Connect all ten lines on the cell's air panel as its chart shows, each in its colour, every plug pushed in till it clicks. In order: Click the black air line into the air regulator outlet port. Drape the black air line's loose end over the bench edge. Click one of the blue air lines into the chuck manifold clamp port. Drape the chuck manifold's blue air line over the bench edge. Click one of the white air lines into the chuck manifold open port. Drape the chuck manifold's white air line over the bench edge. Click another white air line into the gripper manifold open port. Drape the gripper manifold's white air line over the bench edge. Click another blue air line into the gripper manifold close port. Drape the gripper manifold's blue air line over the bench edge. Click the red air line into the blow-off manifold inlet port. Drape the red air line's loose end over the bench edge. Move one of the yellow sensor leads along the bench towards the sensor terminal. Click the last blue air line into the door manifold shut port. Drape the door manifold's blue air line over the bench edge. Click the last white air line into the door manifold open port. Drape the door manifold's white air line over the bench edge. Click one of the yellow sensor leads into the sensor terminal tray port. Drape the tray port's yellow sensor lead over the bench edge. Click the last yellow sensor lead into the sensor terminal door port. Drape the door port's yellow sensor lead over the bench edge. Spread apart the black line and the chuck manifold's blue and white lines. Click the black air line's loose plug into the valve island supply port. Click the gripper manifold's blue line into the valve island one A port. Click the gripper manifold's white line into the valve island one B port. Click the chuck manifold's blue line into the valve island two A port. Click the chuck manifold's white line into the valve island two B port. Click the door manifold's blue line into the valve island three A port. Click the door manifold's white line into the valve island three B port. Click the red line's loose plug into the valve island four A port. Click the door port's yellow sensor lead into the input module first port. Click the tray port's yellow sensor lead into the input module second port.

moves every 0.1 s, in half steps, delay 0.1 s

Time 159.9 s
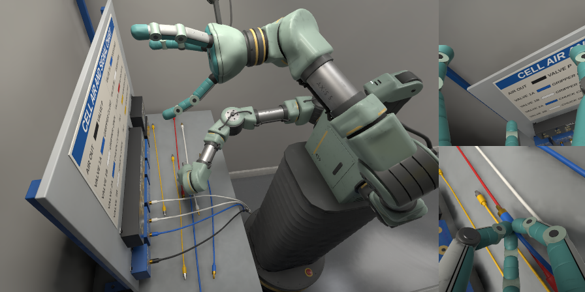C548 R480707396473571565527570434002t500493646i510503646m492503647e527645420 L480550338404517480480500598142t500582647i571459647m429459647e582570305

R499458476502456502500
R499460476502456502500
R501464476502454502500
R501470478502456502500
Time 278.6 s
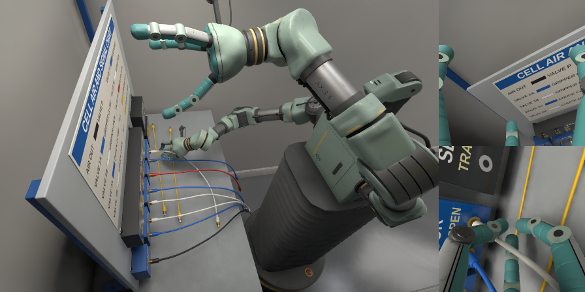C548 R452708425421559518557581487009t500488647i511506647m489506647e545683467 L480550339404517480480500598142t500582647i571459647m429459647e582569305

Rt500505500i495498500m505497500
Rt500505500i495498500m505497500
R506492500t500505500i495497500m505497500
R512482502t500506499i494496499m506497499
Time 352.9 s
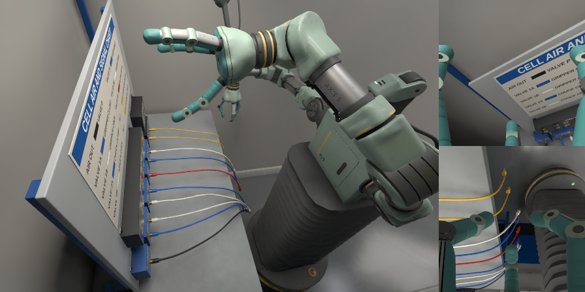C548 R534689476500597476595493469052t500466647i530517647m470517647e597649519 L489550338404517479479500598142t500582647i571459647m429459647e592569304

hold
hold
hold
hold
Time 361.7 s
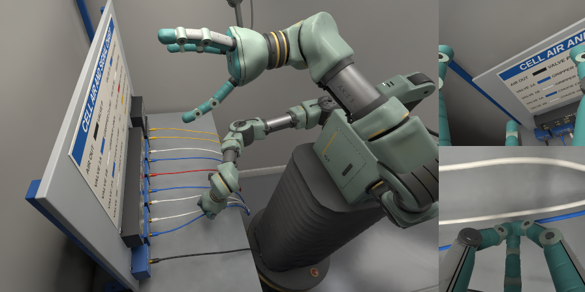C548 R505704349480598507593521470000t500495645i506502646m497504646e538657410 L488550337404517479479500598142t500582647i571459647m429459647e591570305

R429482465
R428488463
R435498467498500502500
R459516480i459478453m539476451
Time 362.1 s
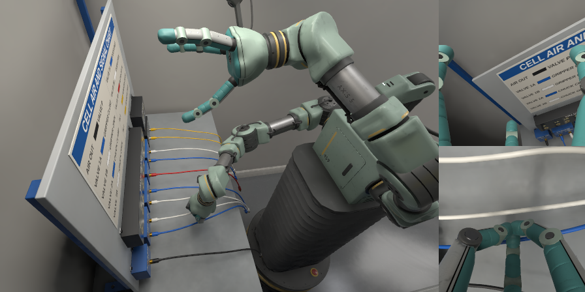C548 R494702343481598507593520470000t500495645i506502646m497504646e542653397 L488550337404518479479500598142t500582647i571459647m429459647e591570305

R480532491t500530477i463481461m536478460
R502542500t500524482i468484470m530481469
R518544503498500500500t500526481i466483468m533479466
R540534504494500500500t500534471i459478452m540475450
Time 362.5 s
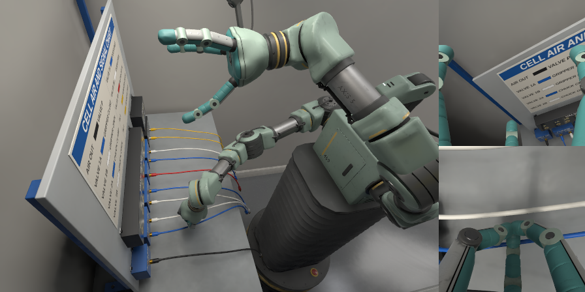C548 R490708341480598506593521469000t500495645i506502646m497504646e544655394 L488550337404517479479500598142t500582647i571459647m429459647e591570305

R560526503492500500500
R574518503490500500500t500534472
R580516503490500498500
R582516503490500496500t500534472i458478453
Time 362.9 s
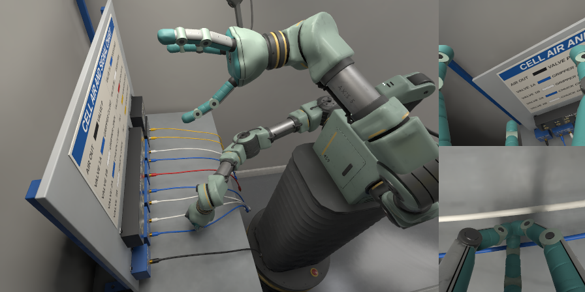C548 R499713340480598502593519469000t500495645i506502646m497504646e542663404 L488550337404517479479500598142t500582647i571459647m429459647e591570305

R580514501490500496500
R578512499490500498500
R578510499490500498500
R578506499490500498500
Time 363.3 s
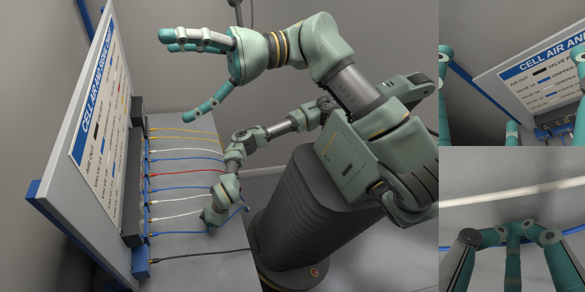C548 R513716340482598496593516467000t500495645i506502646m497504646e542669411 L488550337404517479479500598142t500582647i571459647m429459647e591570305

R576502499490500496500
R574500497490500496500
R574498497490498496500
R576498497490498498500e507522512
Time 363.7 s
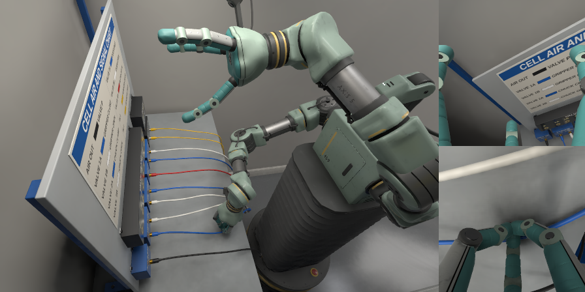C548 R525717340483598490593512466000t500495645i506502646m497504646e542672415 L488550337404517479479500598142t500582647i571459647m429459647e591570305

R574498499490500498500
R562488501492500498500
R544474504494500498500
R516450511496500498500
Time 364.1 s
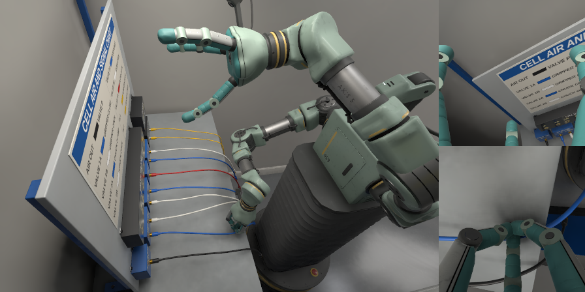C548 R537716339484597484594510466000t500495645i506502646m497504646e542673417 L488550337404517479479500598142t500582647i571459647m429459647e591569305

R491434518
R467428527502500500500t500534472i458477452
R455438532506500500500
R436458541512500503500e485462519
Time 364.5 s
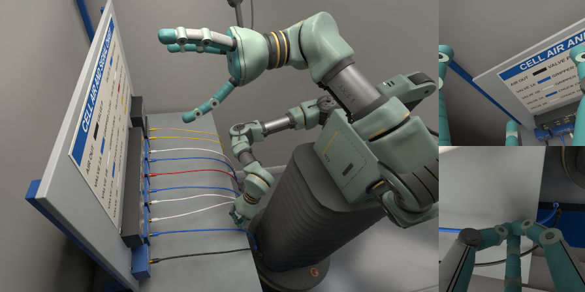C548 R535706342485597483594509466000t500495645i506502646m497504646e538664420 L488550337404517479479500598142t500582647i571459647m429459647e591569305

R422478551516500503500i459478452m539475451
R412490556520500505500t500529477i462480461m535477460
R407496558522500505500t500524482i468484470m529479469
R409498558524500505500t500518487i474488478m523483477
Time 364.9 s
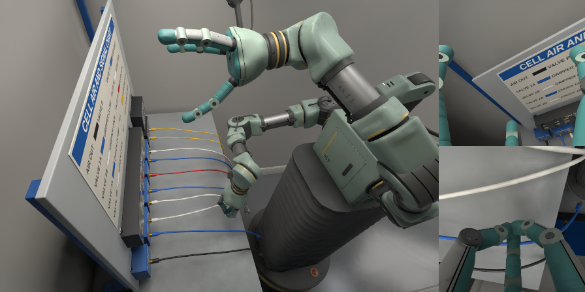C548 R521702351483598493593514467000t500495645i506502646m497504646e536659424 L488550337404517479479500598142t500582647i571459647m429459647e591570305

R416502554522500505500t500512492i481492486m516487485
R438514543516500505500t500506496i489497493m508491492
R463526528510500504500t500500499i497501499m500496498
R487540515506500502500e510540496
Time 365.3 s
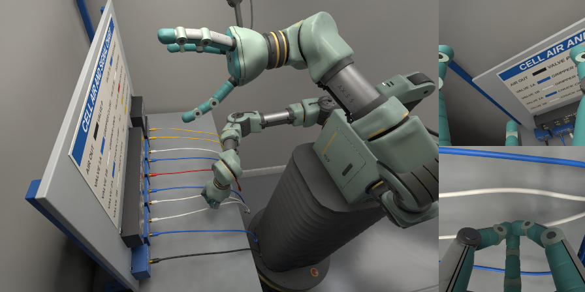C548 R508704360481598504593519469000t500493645i507503646m495504646e536658425 L488550337404517479479500598142t500582647i571459647m429459647e591570305

R502546506i496501499
R512550501
R518546499498500502500t500499501i499501501m500498501
R532536497494500500500t500500501i498500501
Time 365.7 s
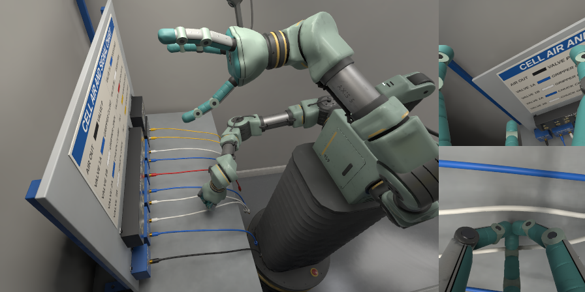C548 R507712361481598506593520469000t500492645i507504646m494503646e538665425 L488550337404517479479500598142t500582647i571459647m429459647e591570305

R548524494490500500500i497499500m502498500
R562512493488500497500t500503500i496498499m504498499
R569504489486500497500t500504500i495497499m505498499
R573500487486500495500t500504500i495497499m506498499
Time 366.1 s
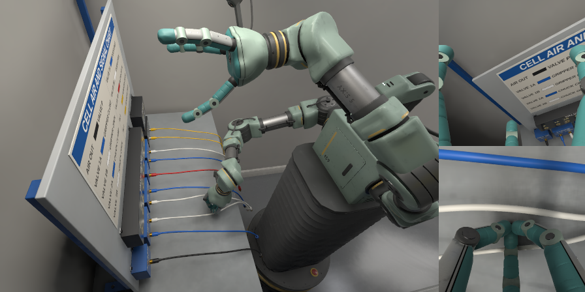C548 R515716360481598501593518468000t500491647i506504648m493503648e539669428 L488550337404517479479500598142t500582647i571459647m429459647e591570305

R573500487484500495500t500506499i494497498
R573500485484500495500t500507499i494497498e511528514
R573498485482500495500t500506498i496497497m505498497
R567490485484500497500t500518489i477487483m524487483
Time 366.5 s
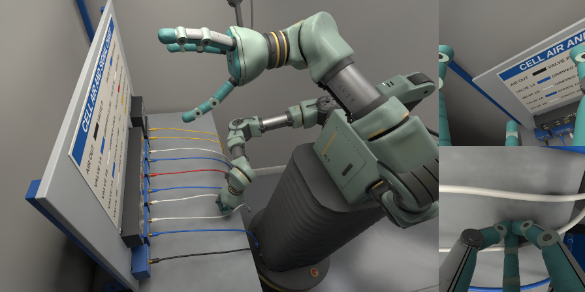C548 R527717357483598491593513467000t500493649i506504649m493503649e541673431 L488550337404517479479500598142t500582647i571459647m429459647e591569305

R557478488484500497500t500531477i462477463m539478463
R536452496t500539466i455473445m546474444
R516428505494500498500
R497408512t500537468
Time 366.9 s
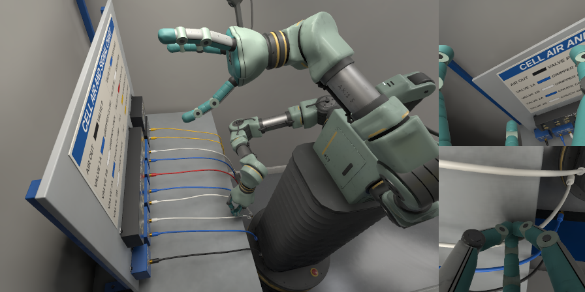C548 R536712355484597483594509466000t500495647i504504648m494503648e539670433 L488550337404517479479500598142t500582647i571459647m429459647e591569305

R491406516i457473446e478430509
R491418514e482436509
R496436510e488454505
R498462506t500504498i495496496m507497495
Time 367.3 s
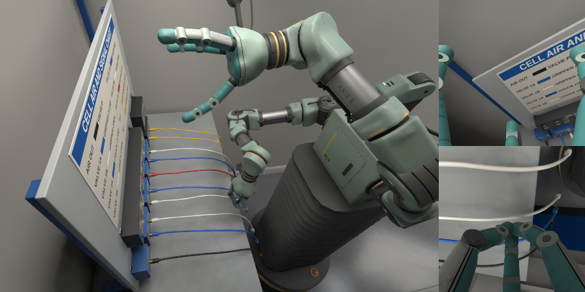C548 R535697358485597483594509466000t500495647i504504648m494503648e536658435 L488550337404517479479500598142t500582647i571459647m429459647e591570305

Rt500503498i496497497m505498496
Rt500504497i495496495m507497495
Rt500511493i486491489m516492489
Rt500513492i484490488m518491488
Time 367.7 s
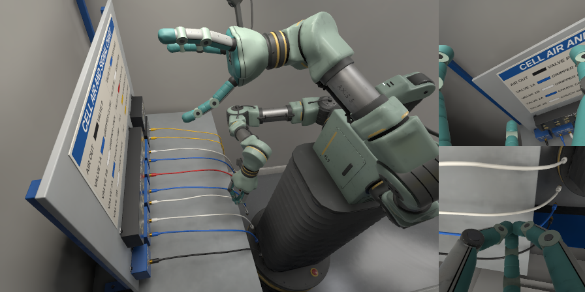C548 R534694358485597483594508466000t500494647i505505648m493504648e535656435 L488550337404517479479500598142t500582647i571459647m429459647e591570305

Rt500506496i492494494m510496494
Rt500502498i496496497m506498497
hold
Ri496496497m506498497
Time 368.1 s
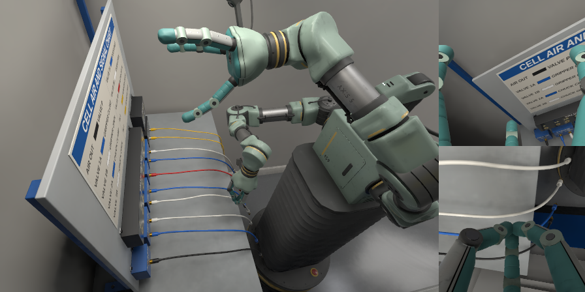C548 R534694358485597483594508466000t500493646i506505647m493504648e535656435 L488550337404517479479500598142t500582647i571459647m429459647e591570305

hold
hold
hold
hold
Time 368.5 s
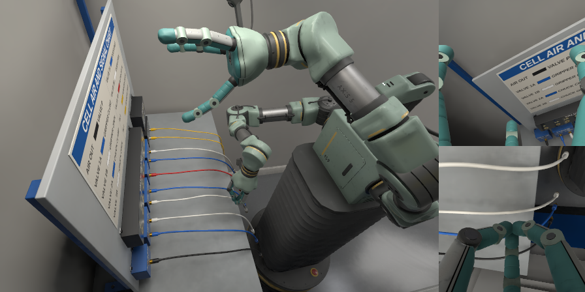C548 R534694358485597483594508466000t500493646i506505647m493504648e535656435 L488550337404517479479500598142t500582647i571459647m429459647e591570305

Rm505498497
hold
hold
hold
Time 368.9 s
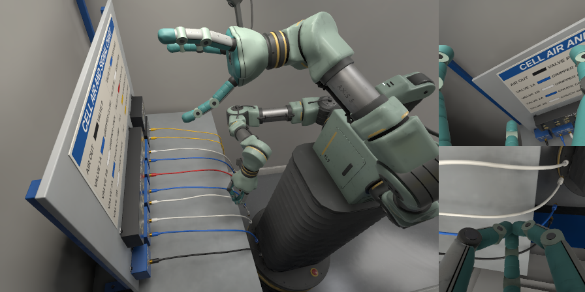C548 R534694358485597483594508466000t500493646i506505647m493504647e535656435 L488550337404517479479500598142t500582647i571459647m429459647e591570305

hold
hold
hold
hold
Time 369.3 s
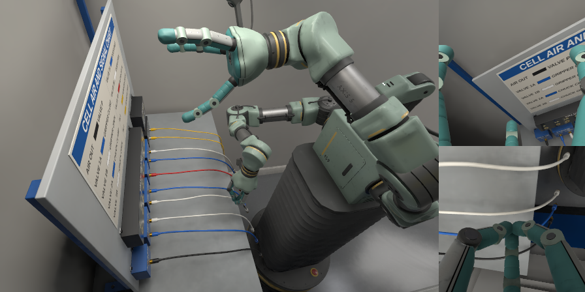C548 R534694358485597483594508466000t500493646i506505647m493504647e535656435 L488550337404517479479500598142t500582647i571459647m429459647e591570305

hold
hold
hold
hold
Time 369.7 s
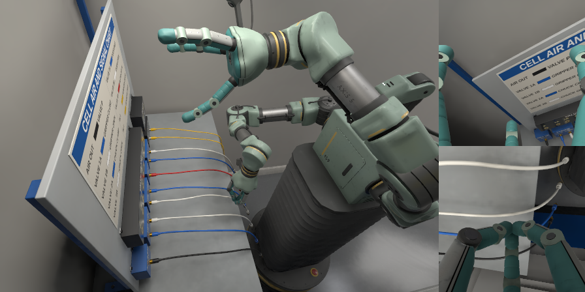C548 R534694358485597483594508466000t500493646i506505647m493504647e535656435 L488550337404517479479500598142t500582647i571459647m429459647e591570305

hold
hold
hold
hold
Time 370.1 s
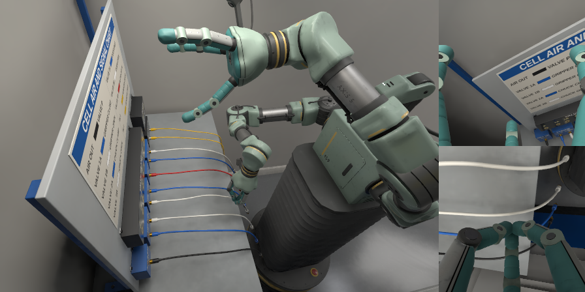C548 R534694358485597483594508466000t500493646i506505647m493504647e535656435 L488550337404517479479500598142t500582647i571459647m429459647e591570305

hold
hold
hold
hold
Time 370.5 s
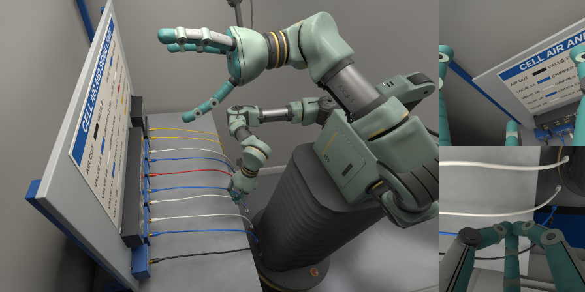C548 R534694358485597483594508466000t500493646i506505647m493504647e535656435 L488550337404517479479500598142t500582647i571459647m429459647e591570305

hold
R504496498500502498500t500501499i498498498m503500498
R508496496498508496500t500493500i505502499m496504499
R514496493496516494500t500485500i512506500m489508500
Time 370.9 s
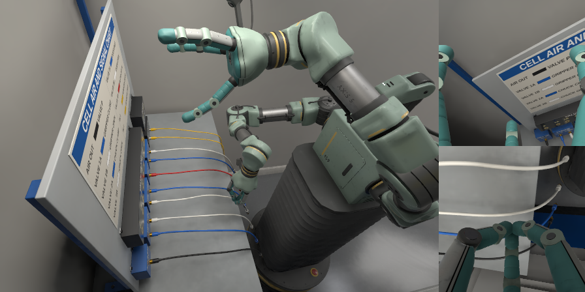C548 R534694358485597483593508465000t500492646i506505647m493504647e535656434 L488550337404517479479500598142t500582647i571459647m429459647e591570305

R520496491496524492500t500485500i514507500m487509500
R527494487495532488500t500491500i510505501m491506500
R529494485495540484500m496502500
R531494483493544484500i501501500
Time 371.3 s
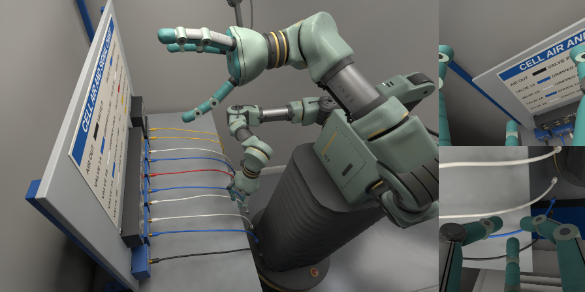C548 R538694356488598482587502451029t500477646i519511647m481513647e535654433 L488550337404517479479500598142t500582647i571459647m429459647e591570305

R533494483493544482500t500501500m500499500
R535494483493544482500i499500500e501498486
R533494483493544482500e501498488
R533496483493544484500i499499500
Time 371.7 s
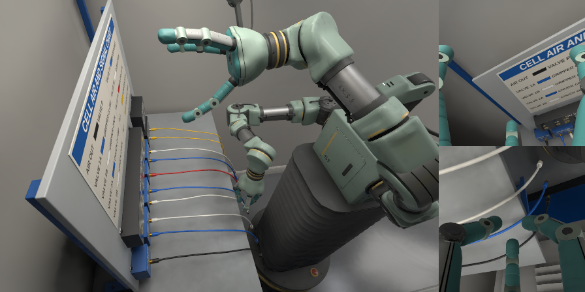C548 R543693353494598481571491430029t500478646i519511647m481512647e535652431 L488550337404517479479500598142t500582647i571459647m429459647e591569305

R533496483493544484500t500501501m501499500
R533496485493544482500
R533494485493542482500
R533494485493542482500m500499500
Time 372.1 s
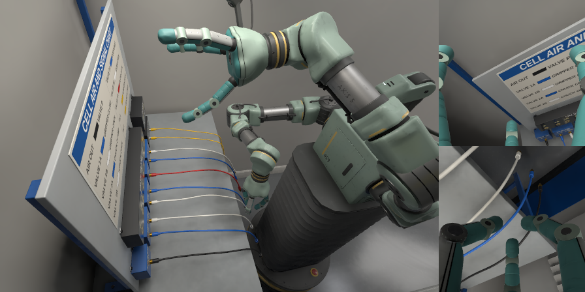C548 R548693350499597477548481415027t500479647i519511647m482511647e534650430 L488550337404517479479500598142t500582647i571459647m429459647e591569305

R533496483493544482500
R533502483493544484500e502512490
R531510481491544486500
R531522481489542488500
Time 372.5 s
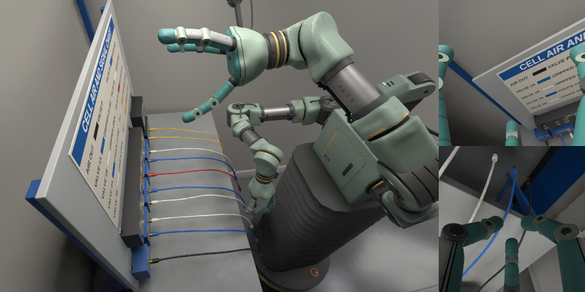C548 R554693347502596473522473406027t500479647i519511647m481511647e535651429 L488550337404517479479500598142t500582647i571459647m429459647e591570305

R527534479486542489500
R527548479484542491500
R525558477482542491500
R525564479480542493500
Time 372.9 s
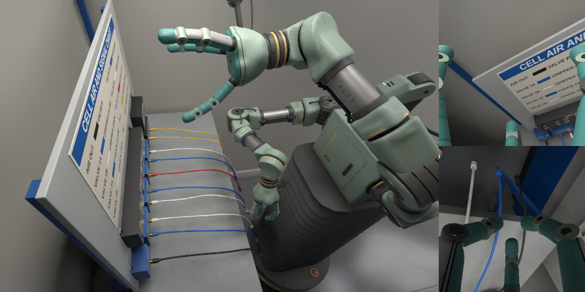C548 R558700343500594465496465406026t500479647i519511647m481510647e536659428 L488550337404517479479500598142t500582647i571459647m429459647e591570305

R523564477480544493500e528592503
R525566477482542495500e532592499
R523566477482542495500e540596498
R521568477480538497500
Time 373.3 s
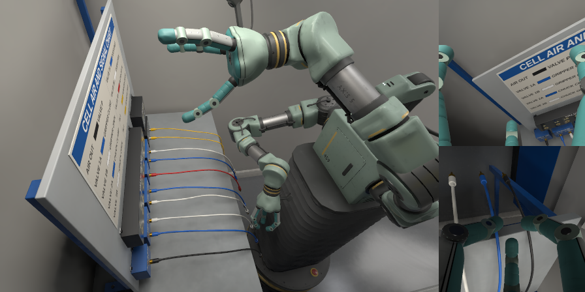C548 R562711339494589456471456415026t500479647i519511647m482510647e541675428 L488550337404518479479500598142t500582647i571459647m429459647e591570305

R519570475478536497500
R517574475478532497500
R513576475478528499500
R509572478480522501500
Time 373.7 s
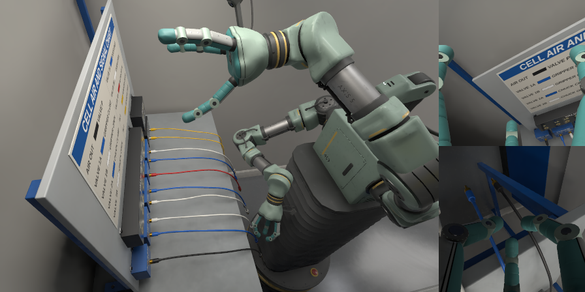C548 R564724334485584447453447429026t500479647i519511647m481510647e551692429 L488550337404517479479500598142t500582647i571459647m429459647e591569305

R507562480482518503500
R505544486486514501500
R504528490490510502500
R502514494
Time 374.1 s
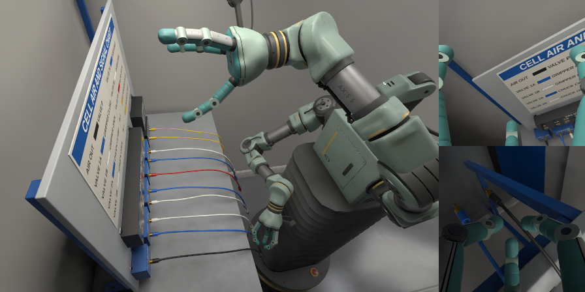C548 R565734330479578441447440440026t500479647i519511647m481510647e560702431 L488550337404517479479500598142t500582647i571459647m429459647e591569305

hold
R502500500498500500500
hold
hold
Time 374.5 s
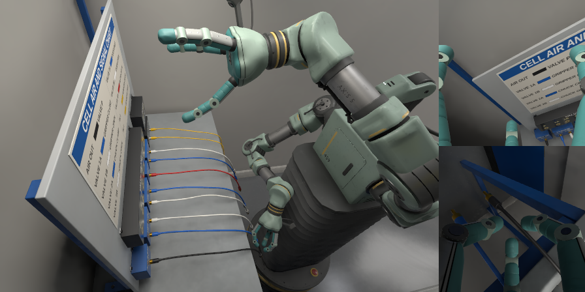C548 R565736330478577440446439442026t500479647i519511647m481510647e561703432 L488550337404517479479500598142t500582647i571459647m429459647e591570305

hold
hold
R502498500
R502502498
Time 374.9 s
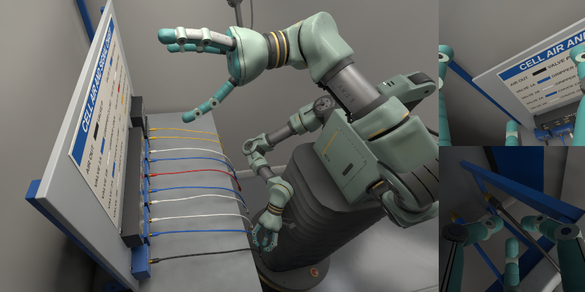C548 R565736330478577440446439442026t500479647i519511647m481510647e561703432 L488550337404517479479500598142t500582647i571459647m429459647e591569305

R500510494
R500522490502500498500
R499534486504500498500
R499540484504500498500
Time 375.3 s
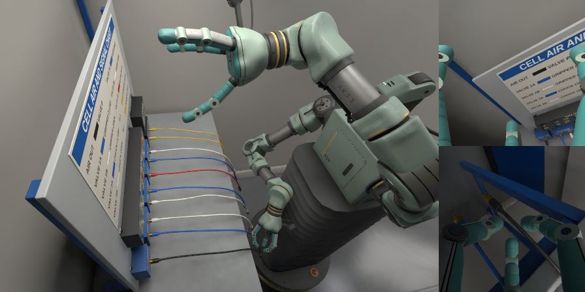C548 R565739329478577440445440442026t500479647i519511647m481510647e562704431 L488550337404517479479500598142t500582647i571459647m429459647e591569305

R499542484504500498500
R501534488
R500524492502500498500
R502512496
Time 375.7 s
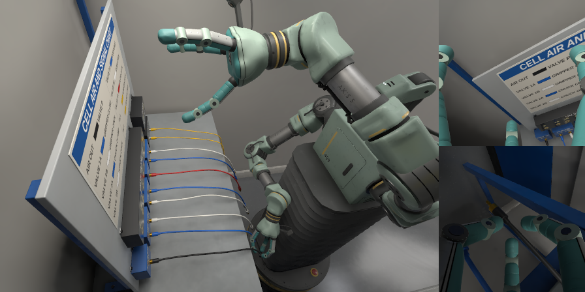C548 R565746326479579442445442440026t500479647i519511647m481510647e564706429 L488550337404517479479500598142t500582647i571459647m429459647e591569305

hold
R502498500
Rt500505500i497498500m504498500
Rt500506500i496498500
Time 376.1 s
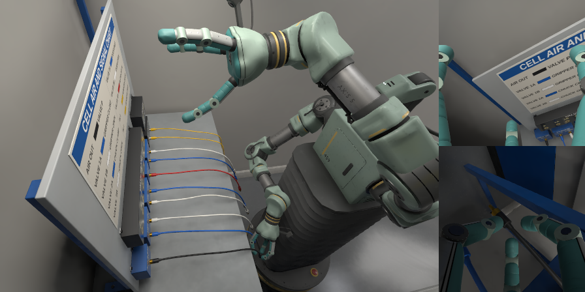C548 R565747326480579442444442440026t500479647i518511647m482510647e564706428 L488550337404517479479500598142t500582647i571459647m429459647e591569305

Rt500506500i496498500m505498500
Rt500506500i496498500m505497500
Rt500506500i496497500m505497500
Rt500506500i496497500m505497500
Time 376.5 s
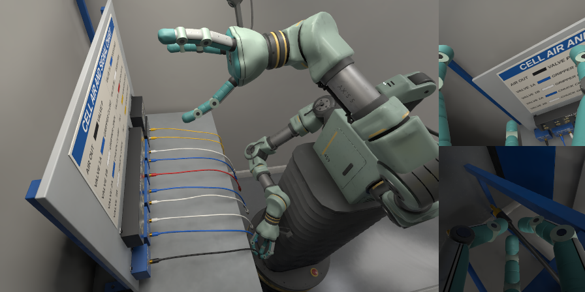C548 R564747326480579442444442440013t500487647i514508647m487507647e564706428 L488550337404517479479500598142t500582647i571459647m429459647e591569305

Rt500506500i495497500m505497500
Rt500506500i495498500m505497500
Rt500506499i495497499m505497499
Rt500506499i494497499m507496499
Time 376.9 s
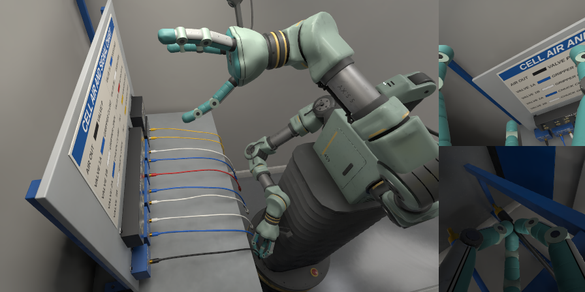C548 R564747326480579442444442440003t500494648i511506648m491505648e564706428 L488550337404517479479500598142t500582647i571459647m429459647e591569305

Ri493496499
Rt500502499i496498498m504498498
Rt500517490i477488485m523487484
Rt500531477i462479465m538478464
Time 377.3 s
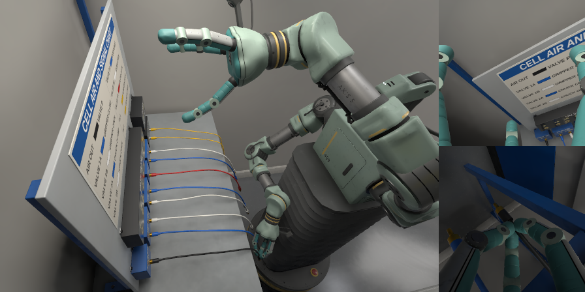C548 R564747326480579442444442440000t500496648i510505649m492504649e564706428 L488550337404517479479500598142t500582647i571459647m429459647e591569305

Rt500538466i456475448m545474446
Ri457475449
Rt500537467m543474447
R502496500
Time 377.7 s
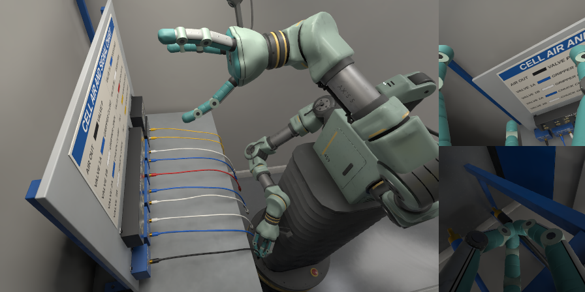C548 R564747326480579442444442440000t500498647i508505647m494504648e564706428 L488550337404517479479500598142t500582647i571459647m429459647e591569305

R502488500502498502500
R504478500
R504458500506494504500
R506440502508490506500e465466480
